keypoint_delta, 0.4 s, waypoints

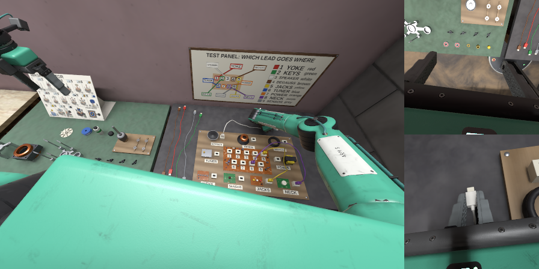R 484 743 514, 79 61 -2, -2 0 -100, 17. L -503 295 363, 0 100 0, 98 0 -20, 110. Base. Camera 761, 0 85 53, 100 0 0

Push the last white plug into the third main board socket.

R489383481448549481460541517 L500500499499499501499499501 B500500500
